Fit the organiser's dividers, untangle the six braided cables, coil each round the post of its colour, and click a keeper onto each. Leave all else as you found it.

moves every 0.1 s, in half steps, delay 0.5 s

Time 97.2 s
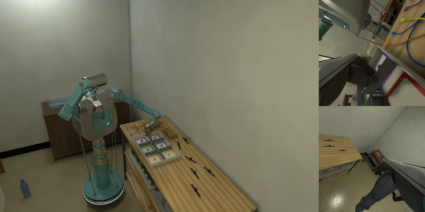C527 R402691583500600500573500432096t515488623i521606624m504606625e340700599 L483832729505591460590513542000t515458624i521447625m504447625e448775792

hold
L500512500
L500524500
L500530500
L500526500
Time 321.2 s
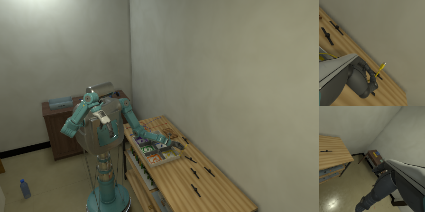C527 R426691531500600500573500431096t515488623i521606624m504606625e364700548 L556805625569523431448450431000t518462607i519449608m507455564e455798688

L425540668546528524500e478480651
L482534693552538506500e500446679
L541530697556550492500e521412684
L608524656551562478500e554396646
L652520596544568466500e580404587
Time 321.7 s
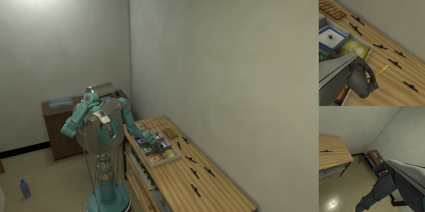C527 R426691531500600500573500432096t515488623i521606624m504606625e364700548 L519816634548548427457440432000t518462607i519449608m507455564e444803706

L653516519531570458500e589436524
L623518456523570455500e579470483
L567520429515564457500
L518522429511556462500
L480524448510546469500
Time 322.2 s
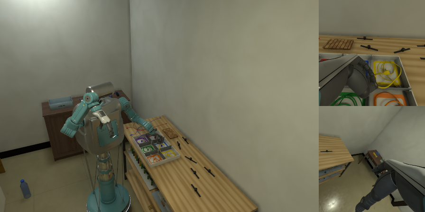C527 R426691532500600500573500432096t515488623i521606624m504606625e364700548 L519826679523579443432471433000t518462607i519449608m507455564e446787747

L463526468511536474500
L459528487513530482500
L464524497514526485500
L475522503515524491500
L482522506516524493500
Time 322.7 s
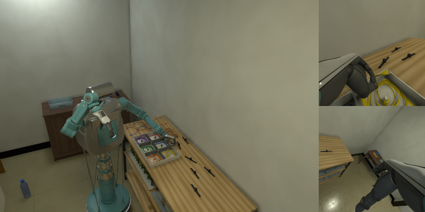C527 R426691531500600500573500431096t515488623i521606624m504606625e364700548 L544831673520583447403512481000t518462607i519449608m507455564e462779747

L492516505517526496500
L498514503515528498500
L509508501514528499500
L514506497513526501500
L515504491512524503500
